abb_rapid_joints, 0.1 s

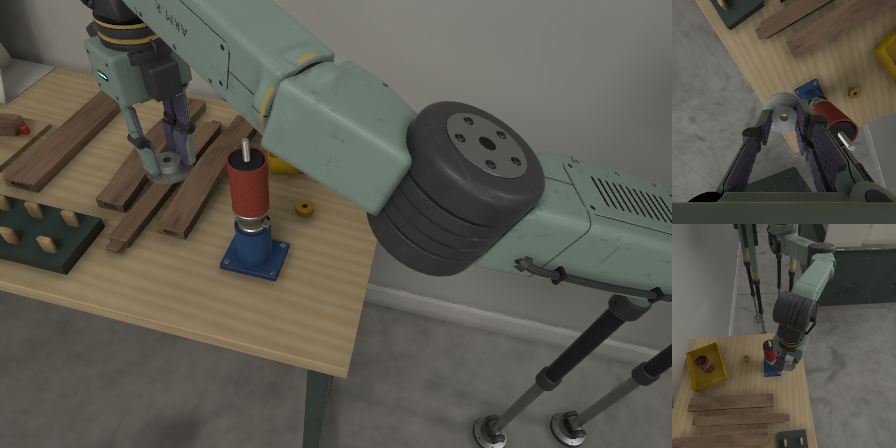R joints -6 106 85 52 81 103 -1, 833 -235 260, 0 0 -100, -74 -68 0, 30. Torso joints 618. Base. Camera 691 218 625, -12 -66 -74, -99 10 8
MoveAbsJ [-6.0,105.6,84.9,52.3,80.5,103.2,-0.7], vmax, fine, tool0;
g_MoveTo 29.7;
Set_torso [618.1];
Set_base [0.0,0.0,0.0];

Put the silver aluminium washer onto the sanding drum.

MoveAbsJ [-7.1,108.5,82.7,56.8,78.0,105.9,-5.2], vmax, fine, tool0;
g_MoveTo 0.0;
